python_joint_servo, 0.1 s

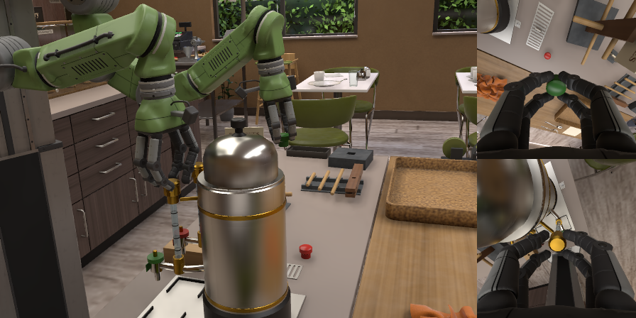R joints -27 9 79 17 136 128 -109, 534 45 1048, 3 4 -100, 2 -100 -4, 20, tips 18 -18 147, 18 18 147, -18 18 147, -18 -18 147. L joints 25 6 43 78 101 165 38, 500 409 1041, 9 11 -99, -77 64 0, 6, tips 19 10 145, 18 -12 145, -18 -11 146, -18 9 146. Torso joints 807. Base. Camera 1197 -458 1331, -67 68 -29, 73 69 -5
right.servo_j([-0.478, 0.165, 1.370, 0.293, 2.370, 2.234, -1.899])
right.gripper.move(0.020)
right.move_thumb(0.018, -0.018, 0.147)
right.move_index(0.018, 0.018, 0.147)
right.move_middle(-0.018, 0.018, 0.147)
right.move_ring(-0.018, -0.018, 0.147)
left.servo_j([0.434, 0.098, 0.746, 1.355, 1.764, 2.874, 0.669])
left.gripper.move(0.006)
left.move_thumb(0.019, 0.010, 0.145)
left.move_index(0.018, -0.012, 0.145)
left.move_middle(-0.018, -0.011, 0.146)
left.move_ring(-0.018, 0.009, 0.146)
torso.move(0.807)
base.move(0.000, 0.000, 0.000)

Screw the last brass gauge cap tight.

right.servo_j([-0.478, 0.152, 1.372, 0.299, 2.381, 2.215, -2.334])
right.gripper.move(0.019)
right.move_index(0.018, 0.017, 0.147)
right.move_middle(-0.018, 0.017, 0.147)
left.servo_j([0.434, 0.094, 0.758, 1.347, 1.758, 2.881, 0.663])
left.gripper.move(0.000)
left.move_thumb(0.017, 0.002, 0.141)
left.move_index(0.020, 0.001, 0.139)
left.move_middle(-0.016, 0.001, 0.140)
left.move_ring(-0.016, -0.004, 0.141)
torso.move(0.805)
